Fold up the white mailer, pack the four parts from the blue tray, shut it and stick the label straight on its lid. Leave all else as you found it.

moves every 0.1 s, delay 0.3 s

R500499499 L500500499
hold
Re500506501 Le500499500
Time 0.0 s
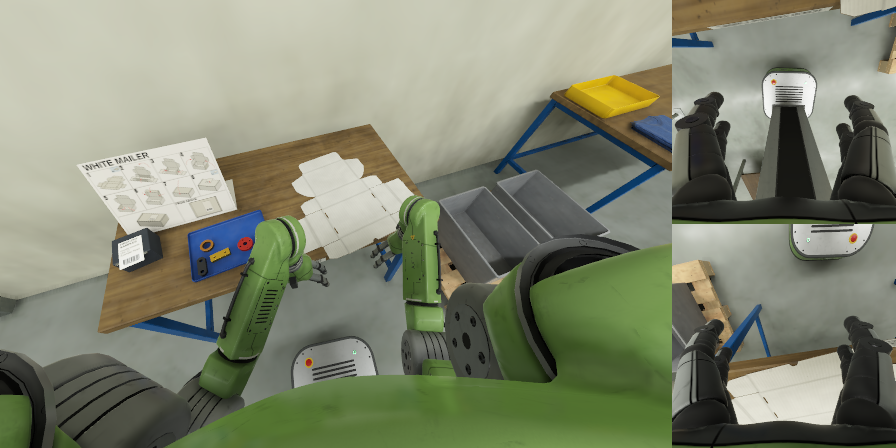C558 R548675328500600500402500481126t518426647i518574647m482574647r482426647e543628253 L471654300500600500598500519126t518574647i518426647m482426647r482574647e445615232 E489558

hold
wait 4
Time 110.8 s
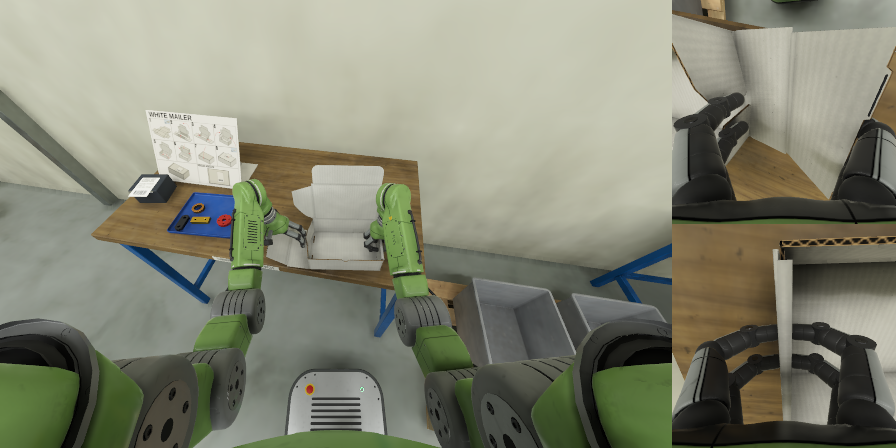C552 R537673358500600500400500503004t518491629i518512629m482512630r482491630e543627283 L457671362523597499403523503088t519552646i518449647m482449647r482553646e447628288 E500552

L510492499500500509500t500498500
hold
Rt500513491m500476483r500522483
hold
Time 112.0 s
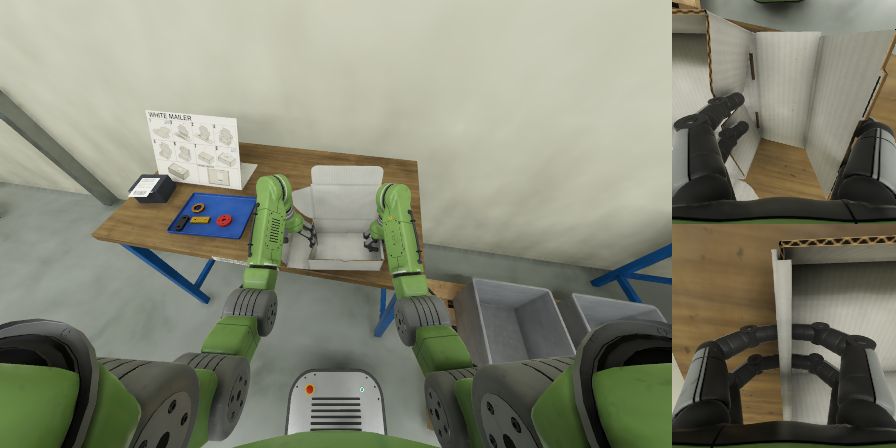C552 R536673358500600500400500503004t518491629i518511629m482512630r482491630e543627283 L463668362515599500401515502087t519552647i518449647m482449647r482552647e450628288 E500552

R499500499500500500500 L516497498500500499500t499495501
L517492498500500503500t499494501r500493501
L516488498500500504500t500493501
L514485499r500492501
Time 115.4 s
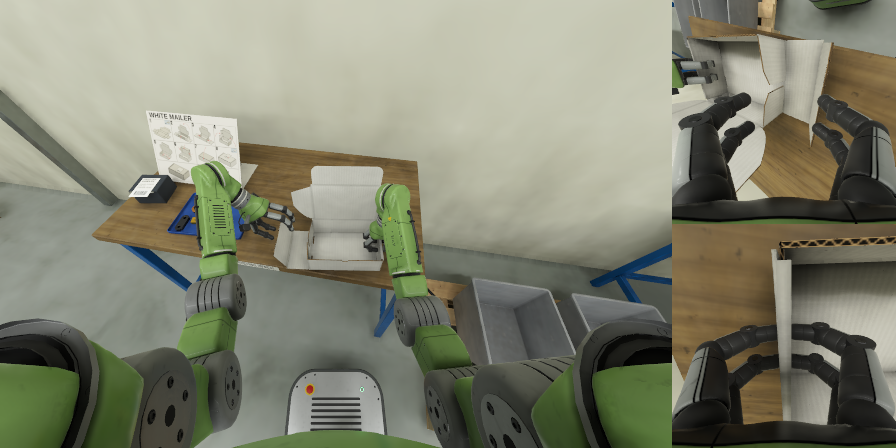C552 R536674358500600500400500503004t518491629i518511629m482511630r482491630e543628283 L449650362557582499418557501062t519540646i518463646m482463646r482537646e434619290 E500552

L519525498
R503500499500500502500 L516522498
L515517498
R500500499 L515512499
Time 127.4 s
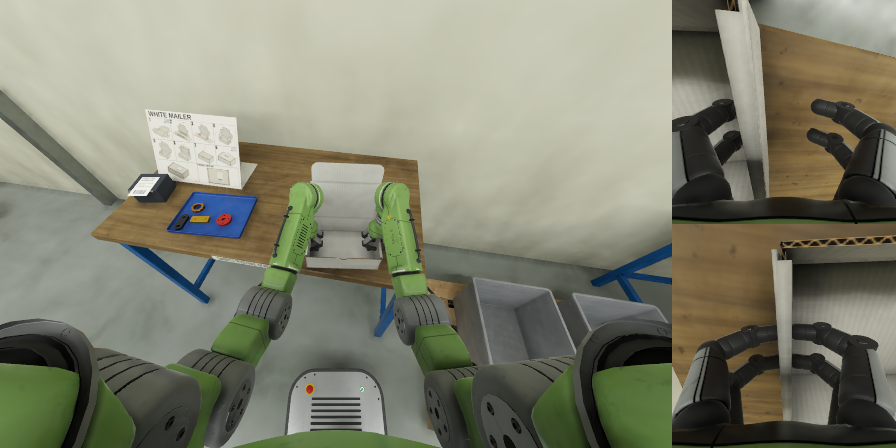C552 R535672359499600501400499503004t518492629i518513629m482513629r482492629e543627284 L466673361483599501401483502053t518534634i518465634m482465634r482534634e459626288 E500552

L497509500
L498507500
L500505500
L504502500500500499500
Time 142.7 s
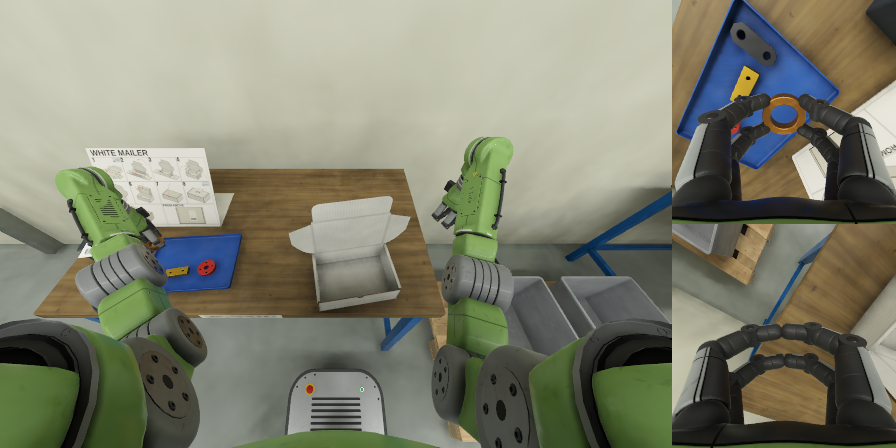C552 R586642363500600500416500445000t518492630i518505630m482506630r482493630e563602292 L349654351500600500435500576029t519522645i518478645m482477645r482523645e401596294 E500552

L547498493500504500500
L561499491500505500500
Rm500498499 L561498492500505500500
L561499493499505499500
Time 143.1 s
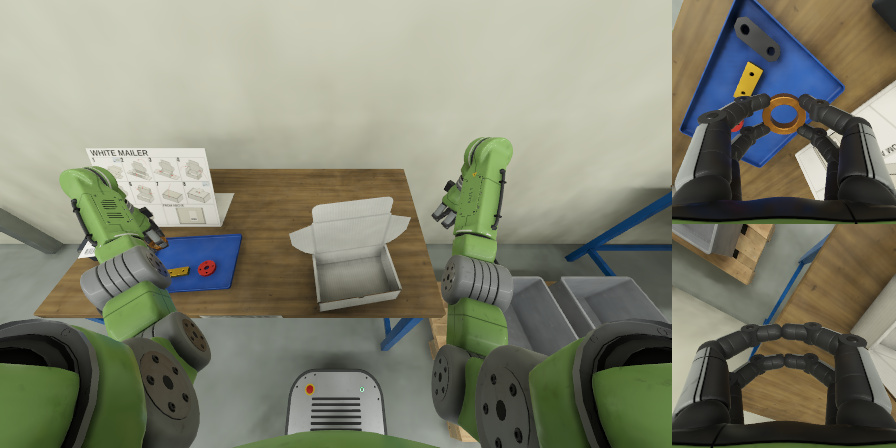C552 R586642362500600500416500445000t518492630i518505630m482506630r482493630e564602292 L358654350500600500437500577029t519522645i518478645m482477645r482523645e408600291 E500552

L560499493499505499500
L559500493499505499500
L559500492499505499500
L559500490499505499500
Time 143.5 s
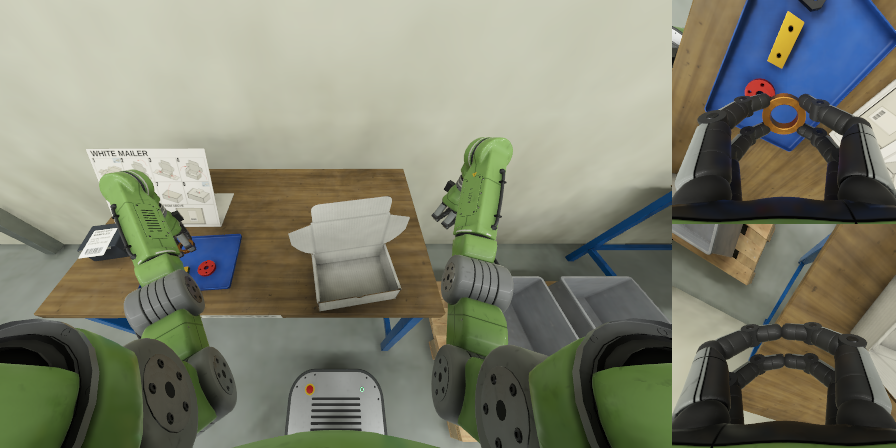C552 R586642363500600500416500445000t518492630i518505630m482506630r482493630e563602292 L378653348499600501441499581029t519522645i518478645m482477645r482523645e418605285 E500552

L559499488500505499500
L557499483499505499500
L556499478499505499500
L554500475499505499500e521508471
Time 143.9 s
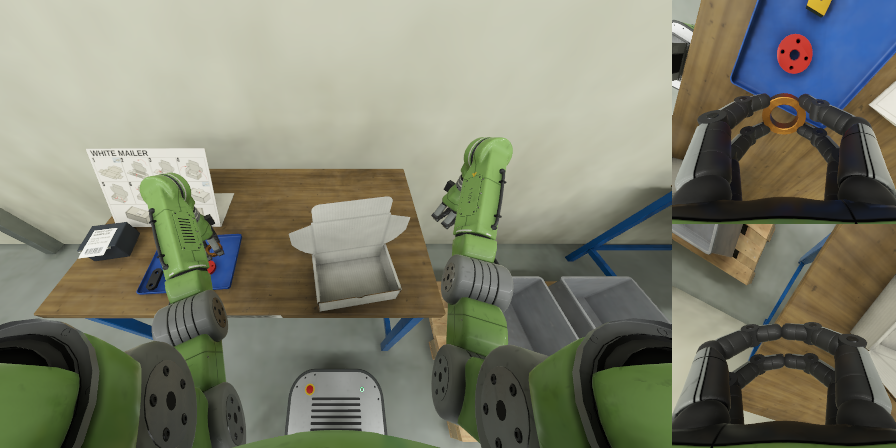C552 R586642363500600500416500445000t518492630i518505630m482506630r482493630e563602292 L405654344499600501448499585029t519522645i518478645m482477645r482523645e434611274 E500552

L553500473499505499500e518510470
L553500472499505498500e516508470
L552499471499505499500e513504470
L552500471499505499500
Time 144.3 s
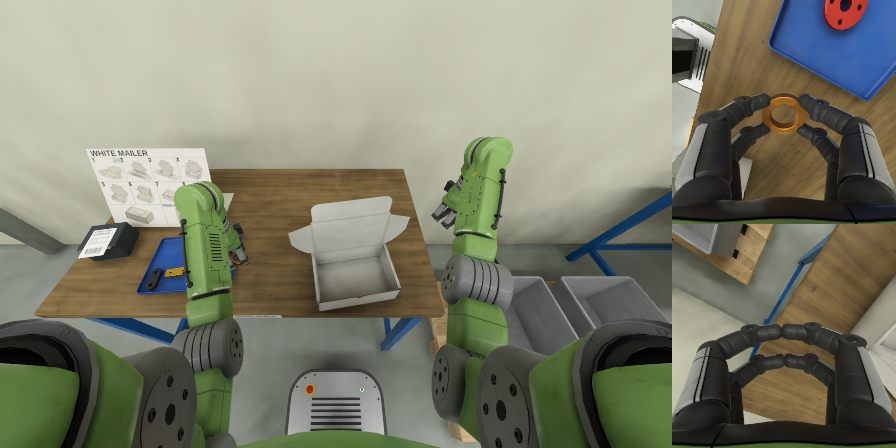C552 R586641363500600500416500445000t518492630i518505630m482506630r482493630e563602292 L426653335499600501454499589029t519522645i518478645m482477645r482523645e443613263 E500552

L552500471499505499500
L554500476499505499500
L556500483499505499500i501533485m501534484r501466484
L557500493499505499500
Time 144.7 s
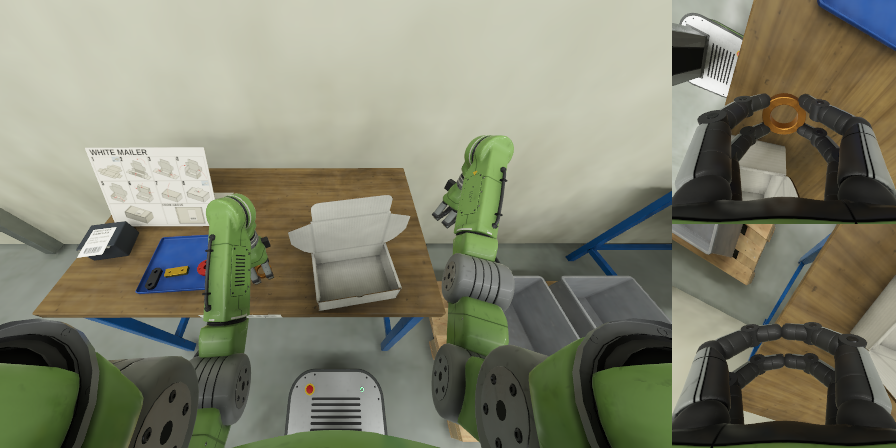C552 R586641363500600500416500445000t518492630i518505630m482506630r482493630e563601293 L447652324499600501460499591029t519522645i518478645m482477645r482523645e447615250 E500552

L558499502500505499500
L558500507500505498500
L559499508500505498500
L558499508500505499500
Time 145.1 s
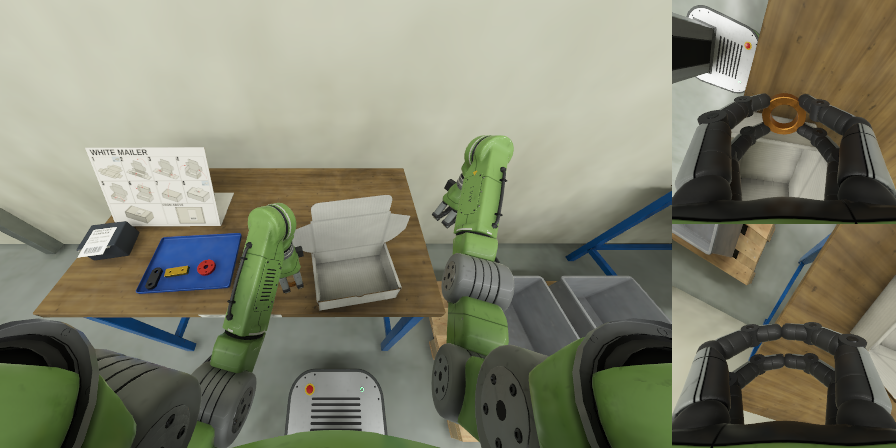C552 R586641363500600500416500445000t518492630i518505630m482506630r482493630e563601293 L467652320499600500465499594029t519522645i518478645m482477645r482523645e449616249 E500552

L558498507500505499500e524495525
L558498507500505499500e526492525
L558498508501505499500i501533485m501534484r501466484e528489524
L558499508501505499500i501533485m501534484r501466484e531491523
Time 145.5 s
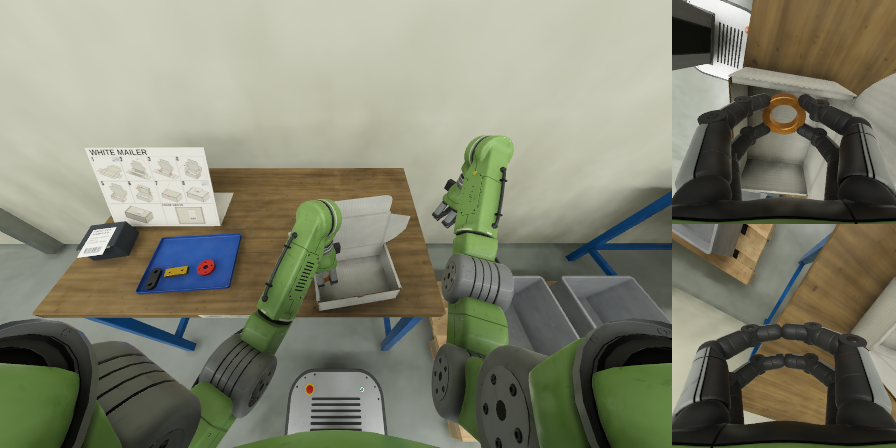C552 R586641363500600500416500445000t518492630i518505630m482506630r482493630e563601292 L491653324499600500472500596029t519522645i518478645m482477645r482523645e455616258 E500552

L558499508501505498500i501533485m501534484r501466484e533491522
Re500499501 L558499508501505498500i501533485m501534484r501466484e536494524
L554501508501504498500i501533485m501534484r501466484
L535518504501503498500i501533485m501534484r501466484
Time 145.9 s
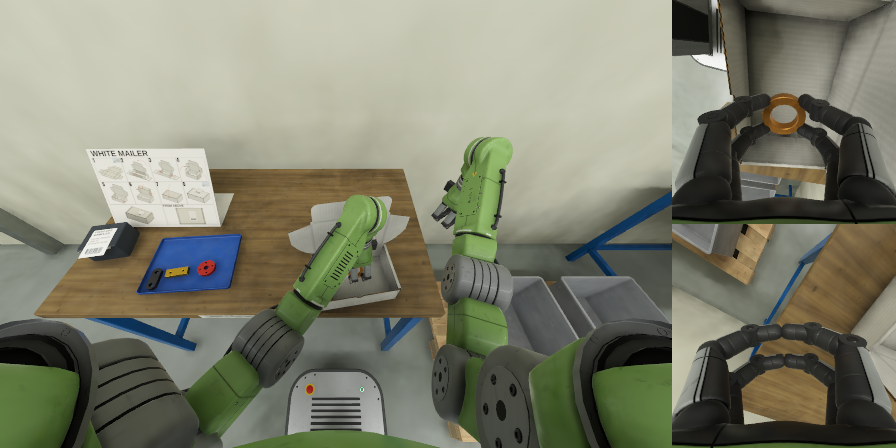C552 R586642363500600500416500445000t518492630i518505630m482506630r482493630e563602292 L517653328499600499479500598029t519522645i518478645m482477645r482523645e470612271 E500552

L514537500i501533485m501534484r501466484
L500549498i502533485m502534484r502466484
L498547498i502533485m502534484r502466484
Ri500497499 L498536499i502533485m502534484r502466484
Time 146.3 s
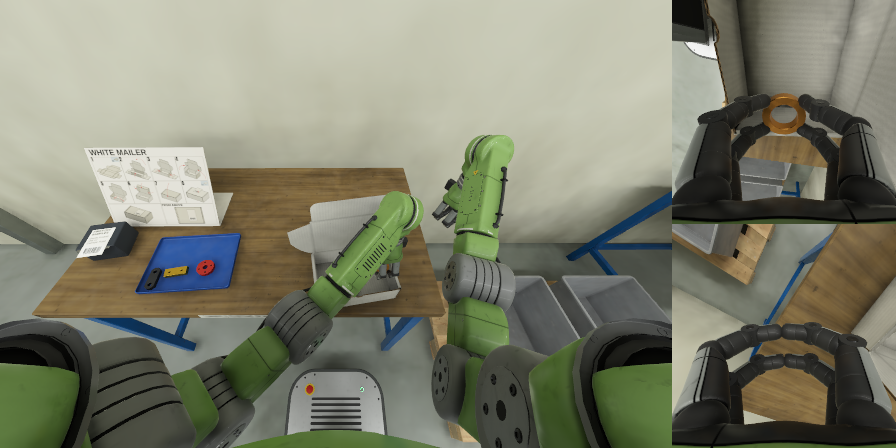C552 R586641363500600500416500445000t518492630i518505630m482506630r482493630e562601292 L532660330499600500484500599029t519522645i518478645m482477645r482523645e479613276 E500552

L499522499i502533485m502534484r502466484
L500509499i502533485m502534484r502466484
Li502533485m502534484r502466484
Li502533485m502534484r502466484
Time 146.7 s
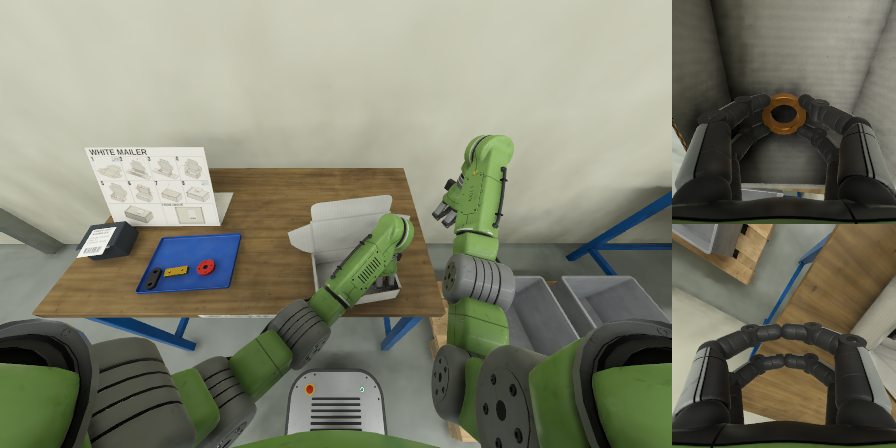C552 R586641363500600500416500445000t518492630i518505630m482506630r482493630e563601292 L532674330500600500484500599029t519522645i518478645m482477645r482523645e479620275 E500552

Li502533485m502534484r502466484
Li502533485m502534484r502466484
Li502533485m502534484r502466484
L498499499i502533485m502534484r502466484
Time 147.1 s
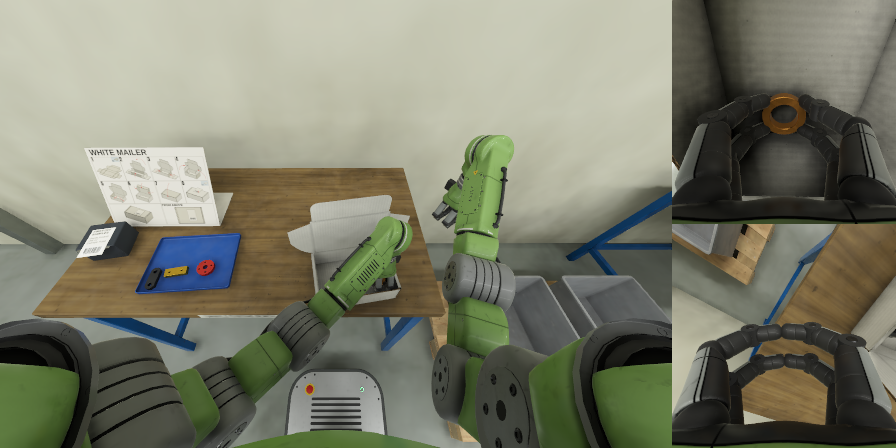C552 R586641363500600500416500445000t518492630i518505630m482506630r482493630e562601292 L532676330500600500484500599029t519522645i518478645m482477645r482523645e478621275 E500552

L497499499i502533485m502534484r502466484
Li502533485m502534484r502466484
Li502533485m502534484r502466484
L499499499i502533485m502534484r502466484
Li502533485m502534484r502466484
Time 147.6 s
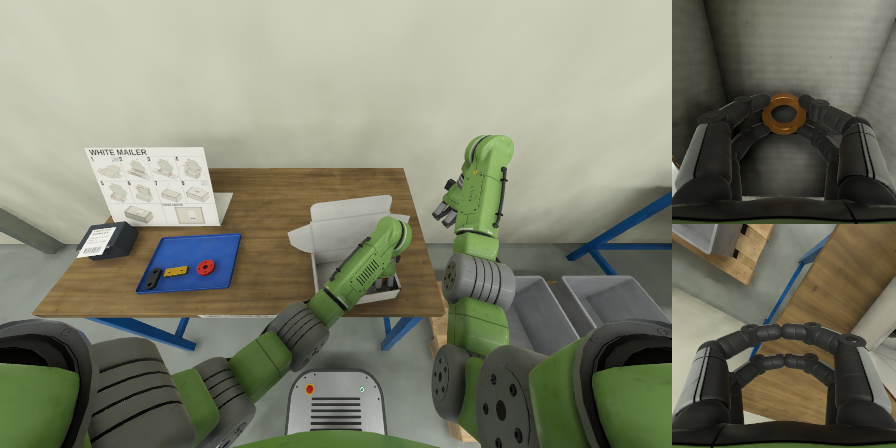C552 R586641363500600500416500445000t518492630i518505630m482506630r482493630e562601292 L532676330500600500484500599029t519522645i518478645m482477645r482523645e478621274 E500552

Lt499488496i501517494m501518494r501482494
Lt500499500i500501500m500501500r500499500
Lt500501500i500499500m500499500r500501500
Ri500498499m500499499 L499499499t500501500i500499500m500499500r500501500
Rr500501499 Lt500502500i500499500m500499500r500501500
Lt500502500i500498500m500498500r500502500
Rm500498499 Lt500503500i500497500m500497500r500503500
Rr500502499
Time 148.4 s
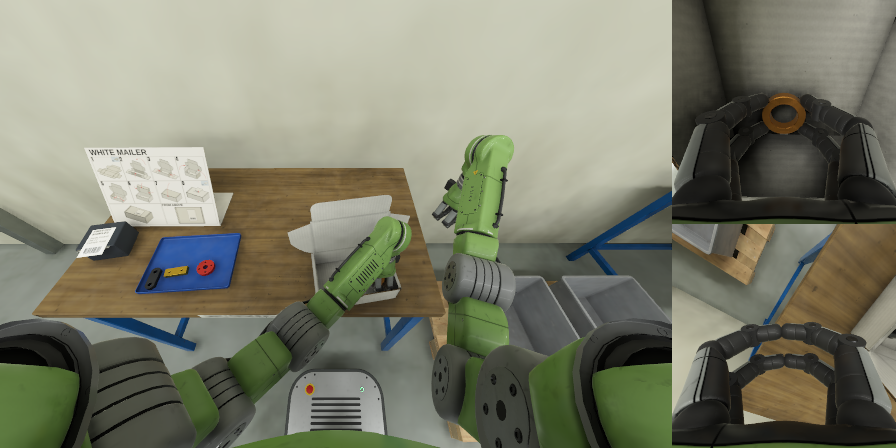C552 R586641363500600500416500445000t518492630i518505630m482506630r482493630e562601292 L532676330500600500484500599034t519525646i518475646m482474646r482525646e478621274 E500552

Lt500502500i500497500m500498500r500502500
Lt500502500m500498500r500502500
Rt500501499 L499488499i500498500
L499467499
L499449499t499501500
L499443499r500501500
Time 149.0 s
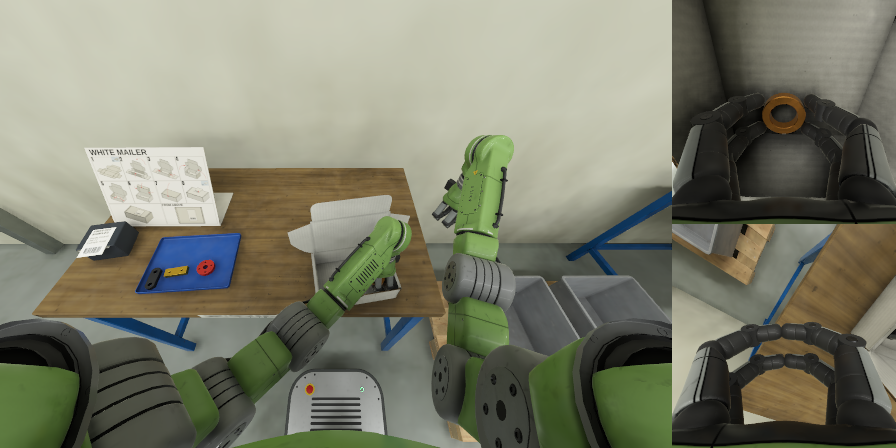C552 R586641363500600500416500445000t518492630i518505630m482507630r482493630e562601292 L532676330500600500484500599042t519529646i518471646m482471646r482529646e478621275 E500552

L488455495t500504500i500496500m500497500r500504500
L467475487
Rm500497499 L449493481t500505500i500494500m500494500r500506500
Re500501501 L443498479499499501500t500504501i500496501e463499472
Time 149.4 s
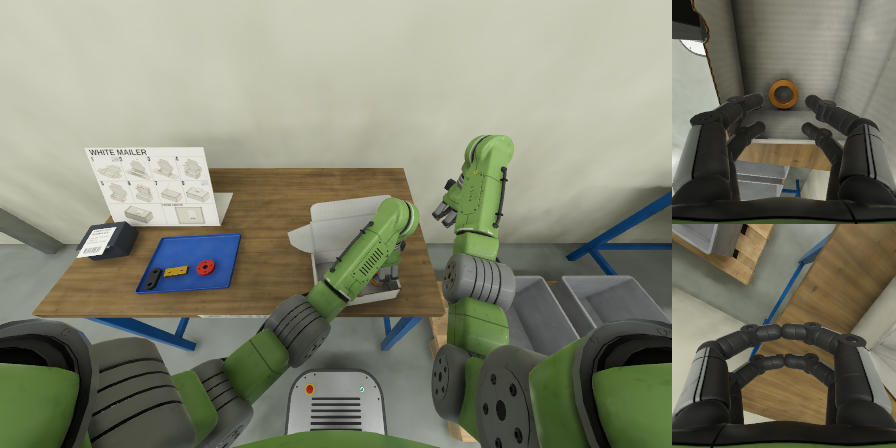C552 R586641363500600500416500445000t518491630i518505630m482507630r482493630e562601292 L530655330501600501484499599046t518531646i518470646m482469646r482531646e478612275 E500552

Rr500503499 L443499480t500505501i500495501m500494501r500505501
L443499481m500496500
L443500484t500503500i500497500m500497500r500503500e471505474
L442499490e475505477
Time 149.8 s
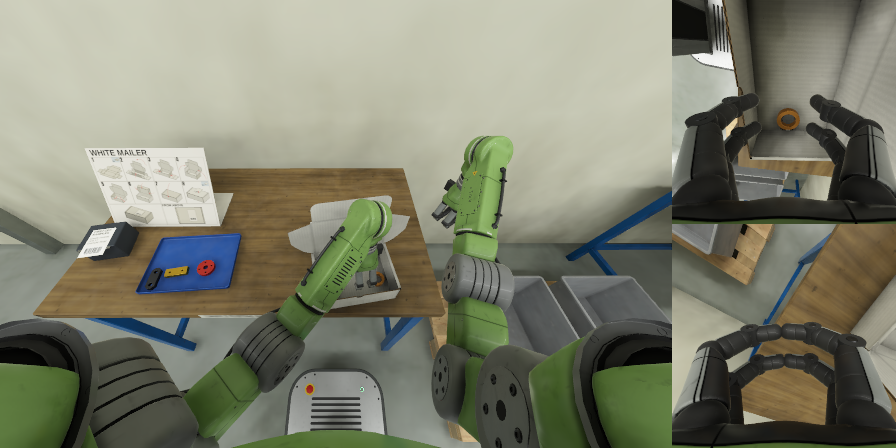C552 R586642363500600500416500445000t518491630i518505630m482506630r482493630e563602292 L512654323501600501483499599056t518536647i518464646m482464646r482536646e467614267 E500552

Rr500502499 L441500494e480504480
L441500497e484500481
L440501499e487500484
Rm500498499 L440501500e491500487
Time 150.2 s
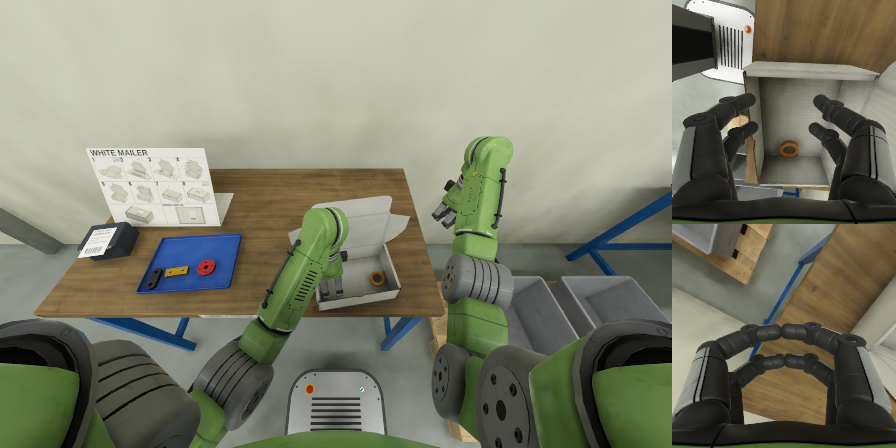C552 R586641363500600500416500445000t518491630i518505630m482506630r482493630e563602293 L490653319501600501483499599063t519540647i518461647m482461647r482539647e454615255 E500552

L441501502e494499492
L442500507e496499500
L443500513e497500510
L444501518500499501500e496499518
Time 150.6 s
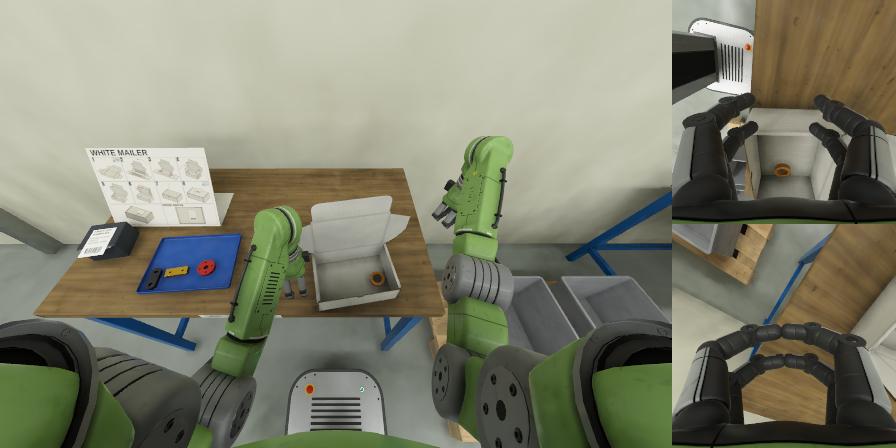C552 R586641363500600500416500445000t518491630i518505630m482506630r482493630e563602293 L463653319501600500483500599063t519540647i518461647m482461646r482539646e448616247 E500552

L445500522e494497523
L445500523e491496527
L445500522e487497530
L445500522
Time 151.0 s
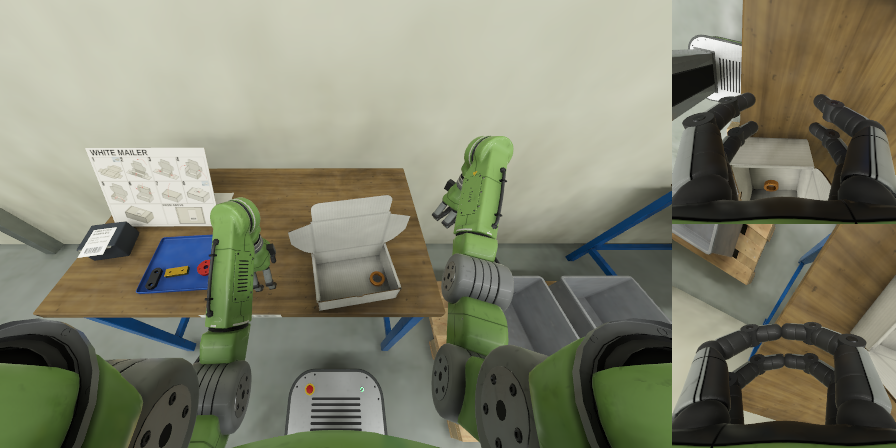C552 R586641363500600500416500445000t518491630i518505630m482506630r482493630e563602293 L443653325501600500482500598063t519540647i518461647m482461646r482540646e447615251 E500552

L445499521
L444499520
L443499516
L442499510501499501500
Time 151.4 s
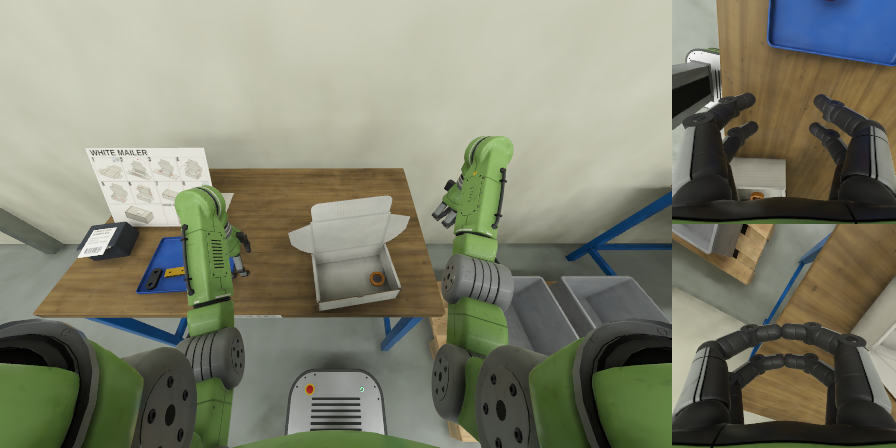C552 R586641363500600501416500445000t518491630i518505630m482506630r482493630e563602292 L419653336501600500482501598063t519540647i518461647m482461646r482540646e440613265 E500552

L441499504
L441500500
L453499498
L475499498
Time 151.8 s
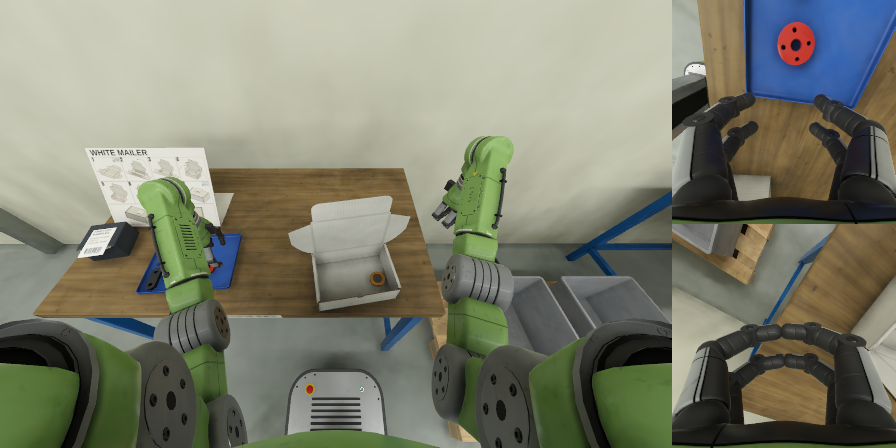C552 R586641363500600500416500445000t518491630i518505630m482506630r482493630e563602292 L399653340501600500481501598063t519540647i518461647m482461646r482540646e433611273 E500552

hold
hold
L501499499500500501500
hold
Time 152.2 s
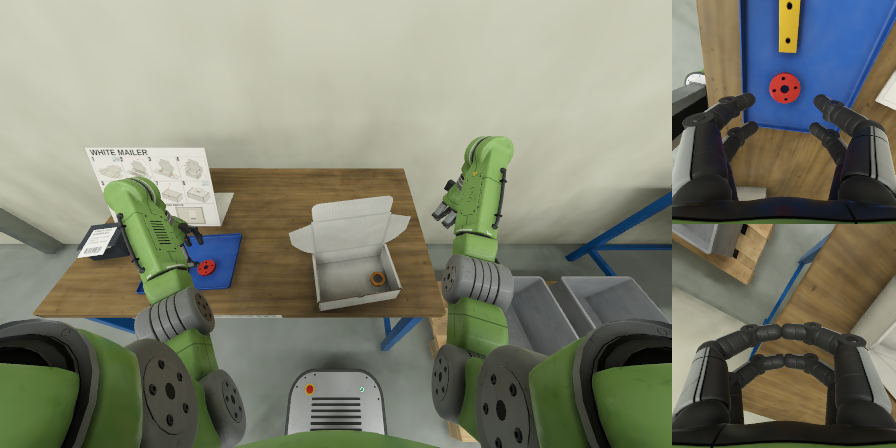C552 R586641363500600500416500445000t518491630i518505630m482506630r482493630e564602292 L384653341501600500481500598063t519540647i518461647m482461646r482540646e425609278 E500552

hold
hold
Rt500502500
Ri500497499 L501499498
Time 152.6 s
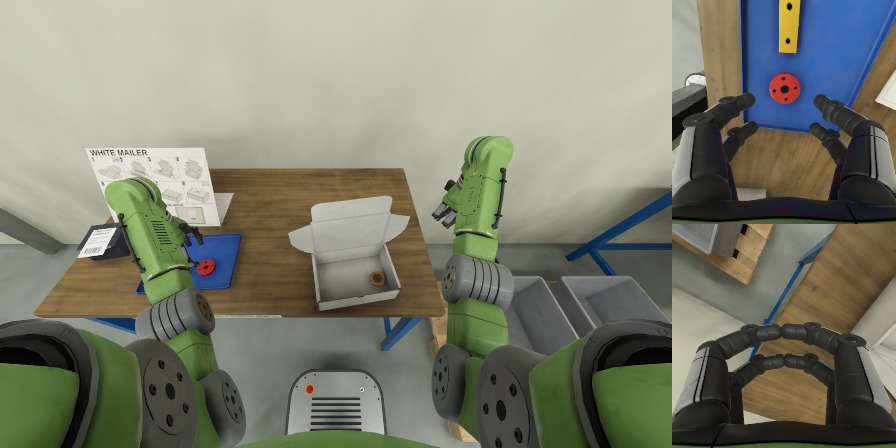C552 R586641363500600500416500445000t518491630i518505630m482506630r482493630e563602292 L384653341500600500481500598063t519540647i518461647m482461646r482540646e425609278 E500552

Rm500499499
Rt500502499i500497498
hold
L500500499
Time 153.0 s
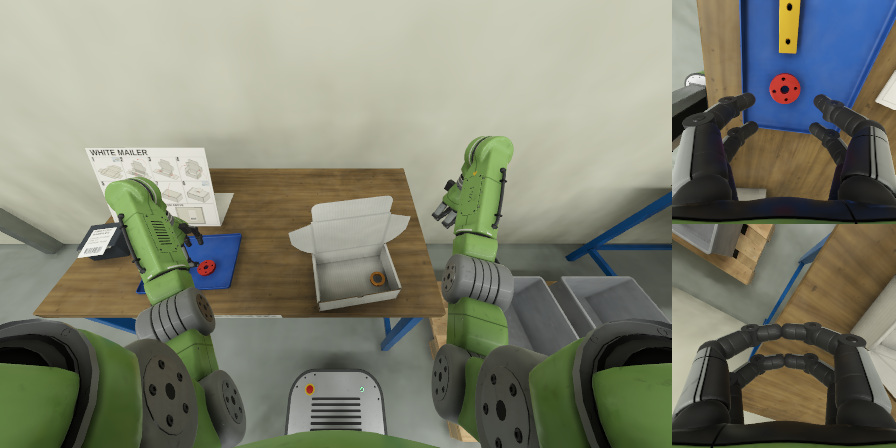C552 R586641363500600500416500445000t518492631i518505631m482506630r482493630e563602292 L384653341500600500481500598063t519540647i518461647m482461646r482540646e425609278 E500552

Rm500498499 L500504499
L500523499
Rt500501499 L500543499e502520497
L500550498
L500543499
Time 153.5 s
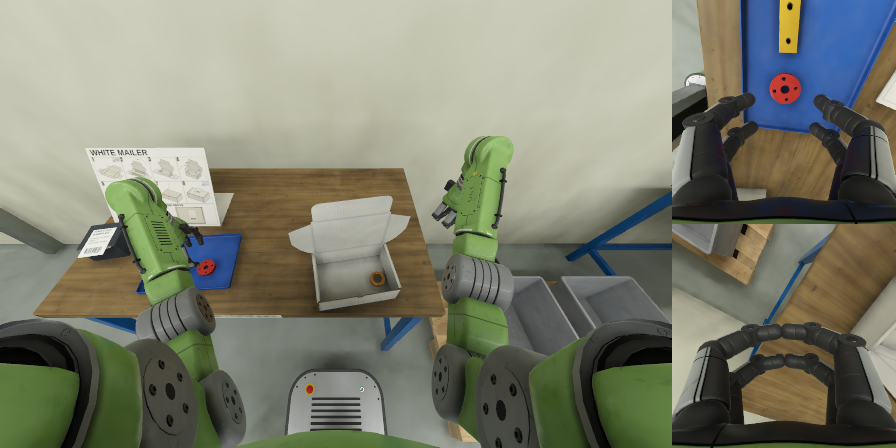C552 R586641363500600500416500445000t518492631i518505630m482507630r482493630e563602292 L384654341500600500481500598063t519540647i518461647m482461646r482540646e425609278 E500552

L500530499
L500520499
L500509499
Ri500498499
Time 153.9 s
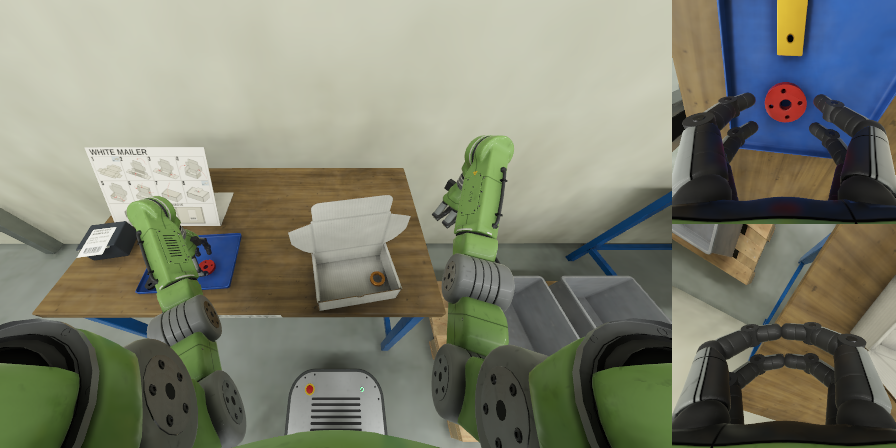C552 R586641363500600500416500445000t518492630i518504630m482507630r482493630e563601292 L384672341501600499481501598063t519540647i518461647m482461646r482540646e426618276 E500552

Rm500497499
Lt500497500i500503500m500503500r500497500
Lt500491500i500508500m500508500r500492500
Lt500488500i500512500m500512500r500488500
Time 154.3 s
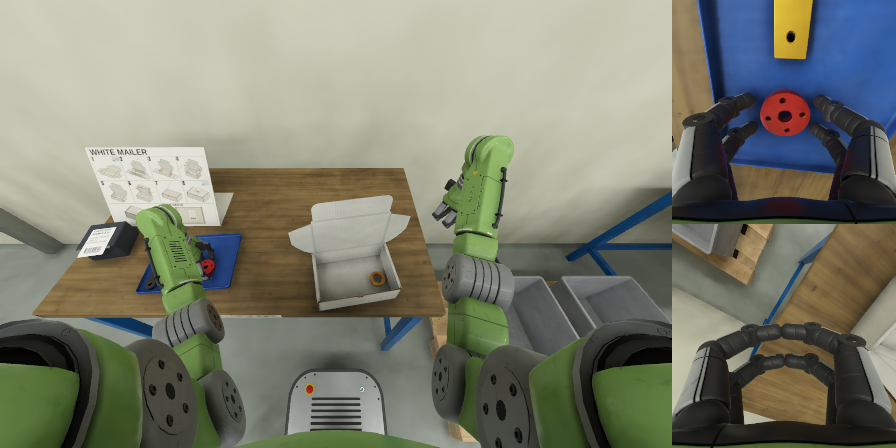C552 R586641363500600500416500445000t518492630i518504630m482507630r482493630e563601292 L384676341500600500481500598063t519540647i518461647m482461646r482540646e426619276 E500552

Lt500496499i500505499m500505499r500495499
Lt500487496i500520495m500519495r500480495
Lt500477492i500533488m500534488r500467488
L501497499t500470489i500541482m500541482r500458482
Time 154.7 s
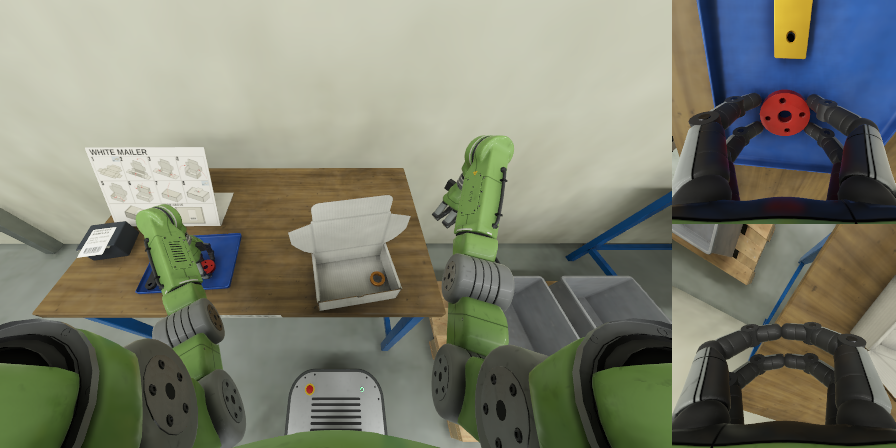C552 R586641363500600500416500445000t518492630i518504630m482506630r482493630e563601292 L384676341500600500481500598045t519530647i518469647m482469647r482531646e426619276 E500552

L501489499t500472489i500539482
L500479499t499474490i500536484m500537484r500462484
L500468498t499477491i500534486m500534486r500465486
L500459498t499478492i500532487m500533487r500467487
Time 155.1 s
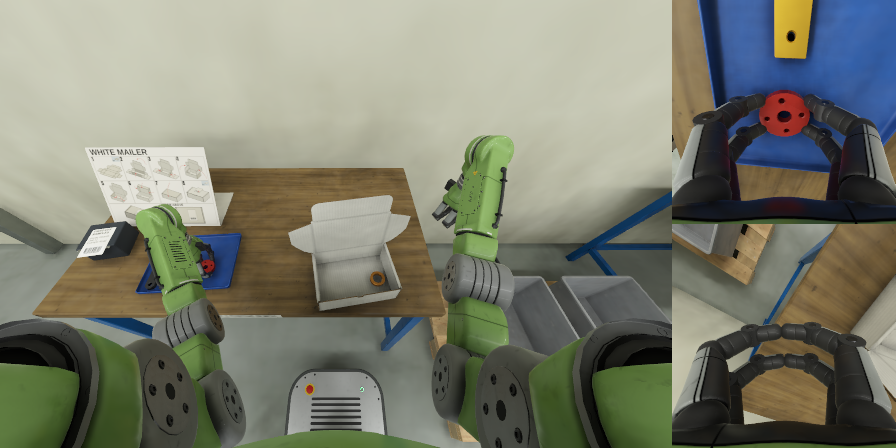C552 R586641363500600500416500445000t518492630i518504630m482506630r482493630e563601292 L384675341500600500481500598039t519527646i518473646m482472645r482529646e426619276 E500552

L500454499t499479493i500531488m500532488r500468488
L500456500m500531488
L501472500m500531489r500469489
L500488499t499480493i500530489
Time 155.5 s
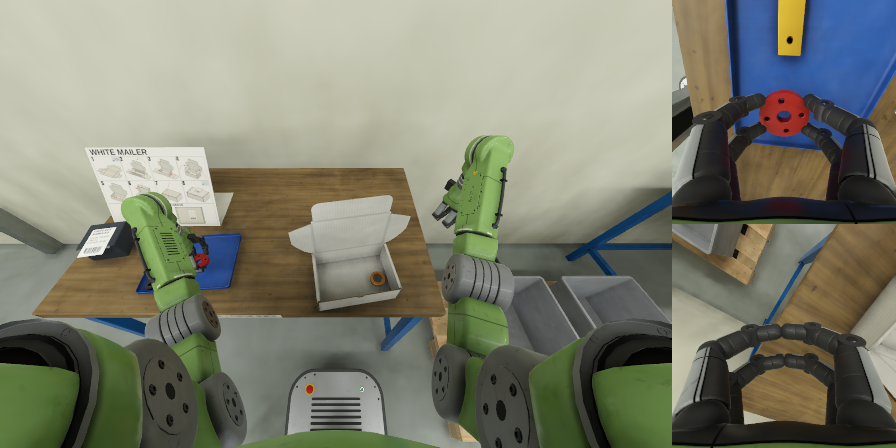C552 R586641363500600500416500445000t518492630i518504630m482506630r482493630e563601292 L384660340500600500481500598039t519528646i518472646m482472646r482529646e425612277 E500552

Lm500530489
hold
L504499499
L522499496
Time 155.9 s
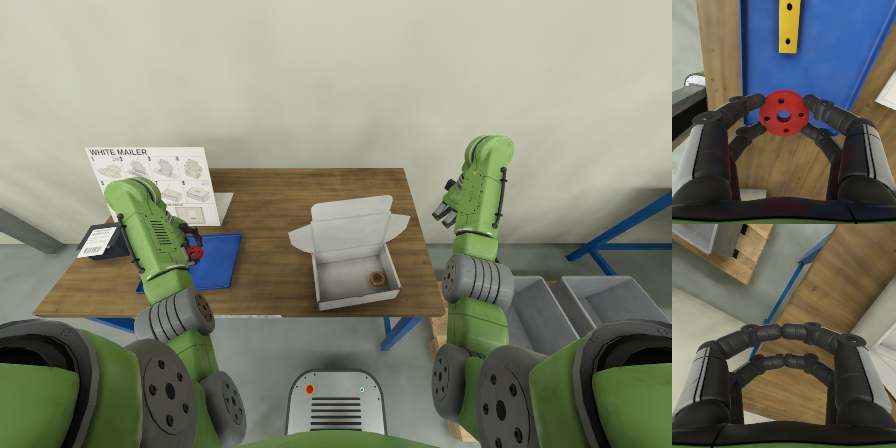C552 R586641363500600500416500445000t518492630i518504630m482506630r482493630e563601292 L384653341500600500481500598039t519528646i518472646m482472646r482529646e425608277 E500552

Rt500501499 L543499493
L555499491
Rm500498499 L557498491
L557499491
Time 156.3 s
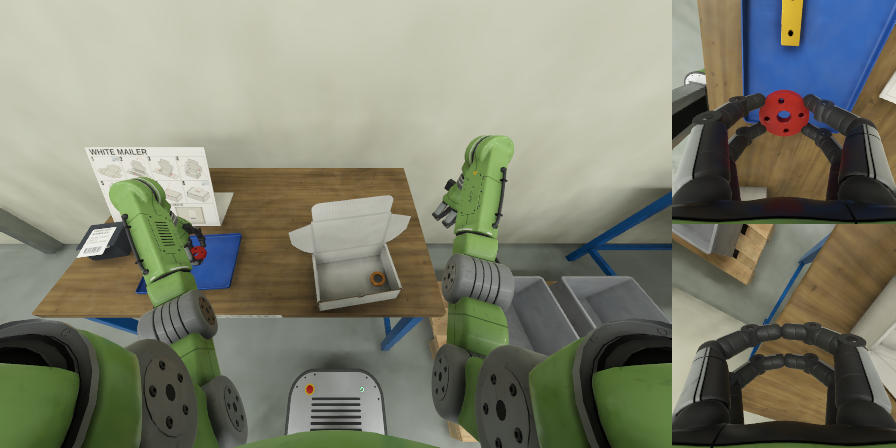C552 R586641363500600500416500445000t518492630i518504630m482506630r482493630e564601292 L390653340500600500481500598039t519528646i518472646m482472646r482529646e427609276 E500552

L556500491
L554501488499501499500
L552500484
L552500479
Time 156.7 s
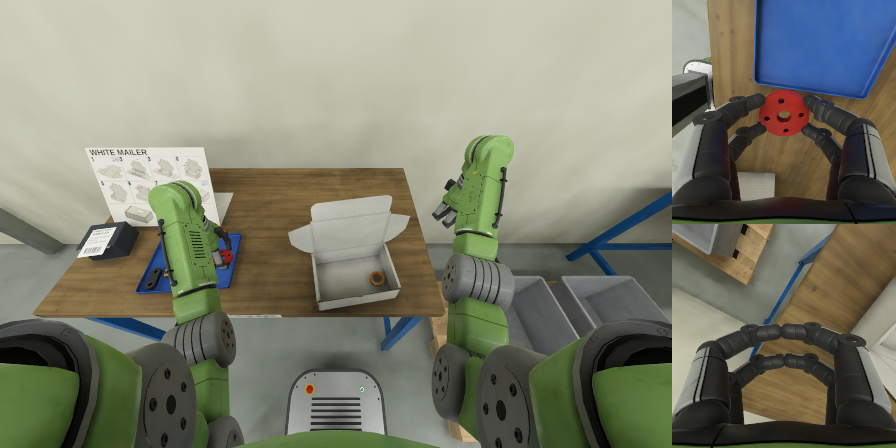C552 R586641363500600500416500445000t518491630i518504630m482506630r482493630e563601292 L412652337499600501481499598039t519528646i518472646m482472646r482529646e437612268 E500552

L552500476
L551500474500501499500
L551500475
L552500480
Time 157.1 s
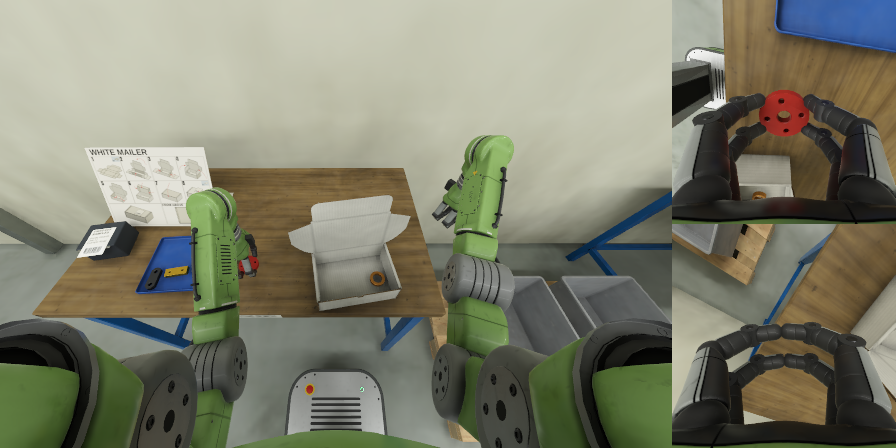C552 R586641363500600500416500445000t518491630i518504630m482506630r482493630e563601292 L433652330499600500482500598039t519528646i518472646m482472646r482529646e445614259 E500552

L553500486
L554500495
L555500501
L556500506
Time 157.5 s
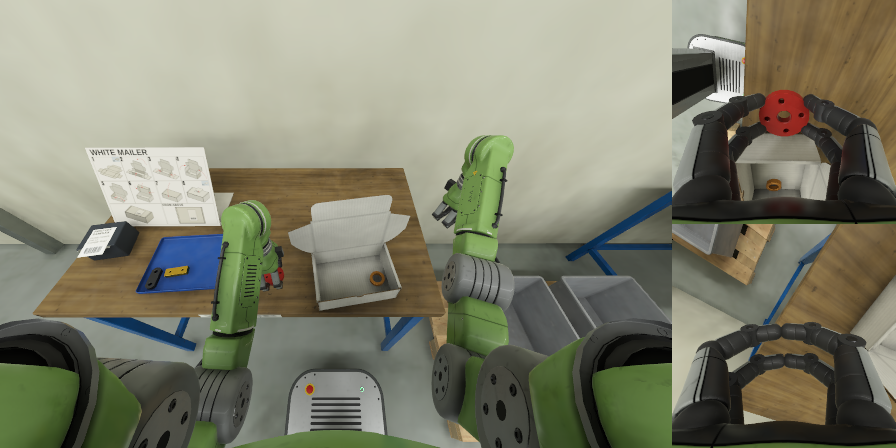C552 R586641363500600500416500445000t518491630i518504630m482506630r482493630e563601293 L457652321499600501483499598039t519528646i518472646m482472646r482529646e448616249 E500552

L556500506
L556499507500501499500e518498523
L552502506e519496520
Re500499501 L533519503e511506511
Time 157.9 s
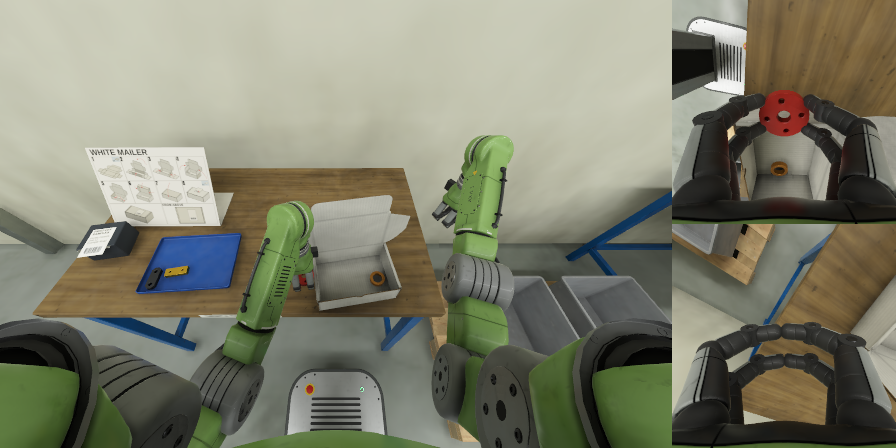C552 R586641363500600500416500445000t518491630i518504630m482506630r482493630e563601293 L476653322499600500483500598039t519528646i518472646m482472646r482529646e451617253 E500552

L513538501
L501549499
L499547499
L498536499e497515495
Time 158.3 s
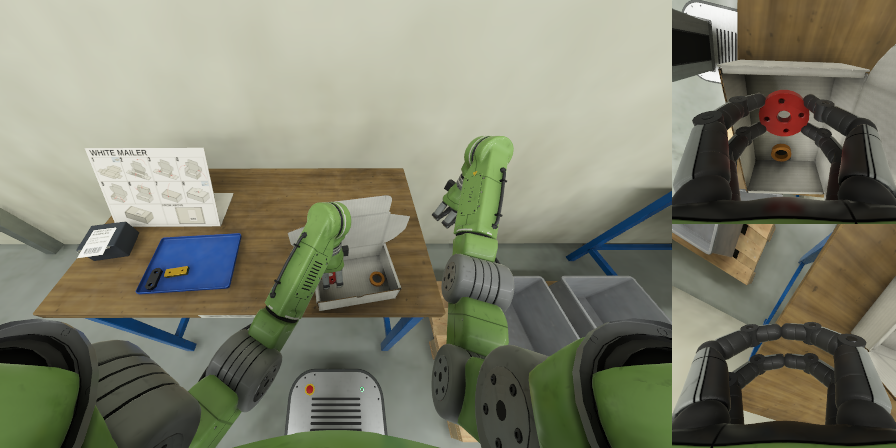C552 R586641363500600500416500445000t518491630i518504630m482506630r482493630e562601292 L493660324499600499484501599039t519528646i518472646m482472646r482529646e457619260 E500552

L499522499
Ri500498498 L500509499
L500503499
hold
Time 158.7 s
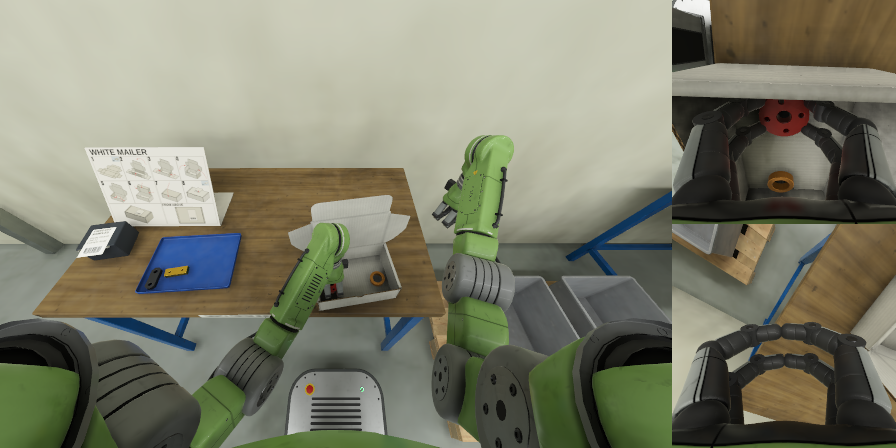C552 R586641363500600500416500445000t518491630i518504630m482506630r482493630e563601292 L494675324500600499484501599039t519528646i518472646m482472646r482529646e456627259 E500552

Ri500498499
hold
L499500499
Lt500490498i500515496m500516496r500484496
Lt500501500i500501500m500501500r500499500
Li500499500m500499500r500501500
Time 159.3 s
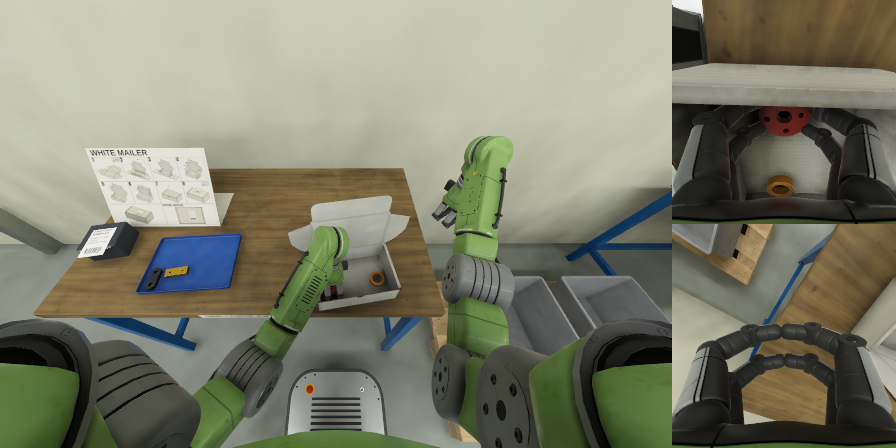C552 R586641363500600500416500445000t518491630i518505630m482506630r482493630e563601292 L494677324500600500483500599039t519528646i518472646m482472646r482529646e456628258 E500552

Lt500501500i500499500m500499500r500501500
Lt500501500i500499500m500499500r500501500
Lt500502500i500498500m500498500r500502500
Lt500505500i500494500m500495500r500505500
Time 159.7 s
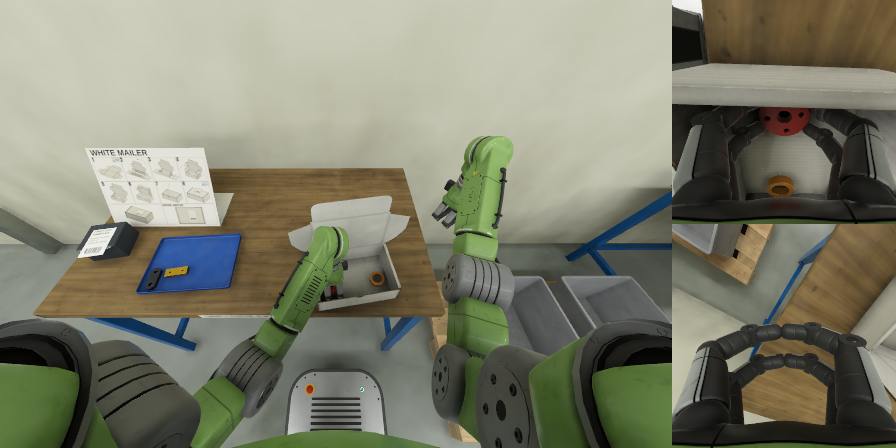C552 R586641363500600500416500445000t518491630i518505630m482506630r482493630e563601292 L494677324500600500483500599044t519530646i518470646m482470646r482531646e456628258 E500552

Lt499505500i500494500m500494500r500505500
Rt500502500i500497499 Li500496500m500496500r500503500
hold
Rt500502499 L499488499
L499467499
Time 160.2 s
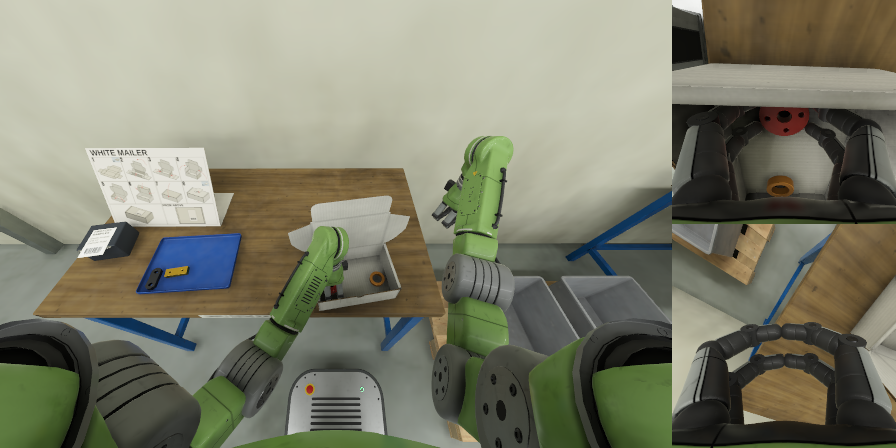C552 R586641363500600500416500445000t518491630i518505630m482506630r482493630e563601292 L494677324500600500483500599054t519535646i518465646m482465646r482536646e456628258 E500552

L499449499
L499444499
L488455497t500498500i500503500m500503500r500497500
L467476494t500493500i500511499m500511499r500489499
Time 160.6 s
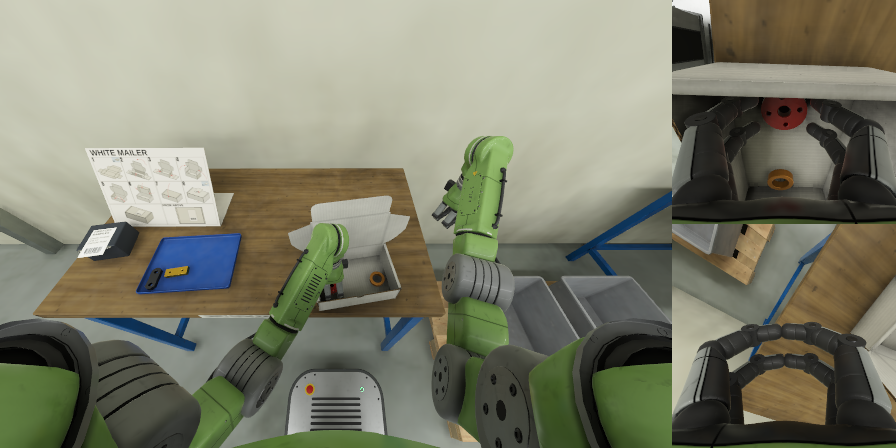C552 R586641363500600500416500445000t518492630i518505631m482506630r482493630e563601292 L494671324500600500484500599056t518536646i518464646m482464646r482536646e456625258 E500552

Rt500501499i500498498 L450493492t500500501i500501500m500501500r500499500
L443498491t500491499i500512498m500512498r500488498
Re500499501 L442498491t500499500i500499501m500499501r500501501e487502482
L443499492t500496499i500505500m500505500r500495500e490503484
